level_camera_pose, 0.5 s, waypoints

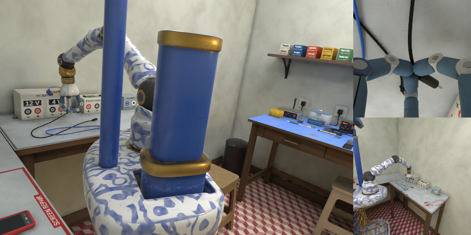R -476 368 1164, 8 100 3, -28 -1 96, 2, tips 0 -7 132, 8 5 132, -9 4 132. Base. Camera 417, 3 27 96, 99 -12 0
R381592541508600503472499596002t500500500i500500500m500500500 B500500500

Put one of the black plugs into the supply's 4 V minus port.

R372592536498600505430495571001t500505496i492495495m508497495
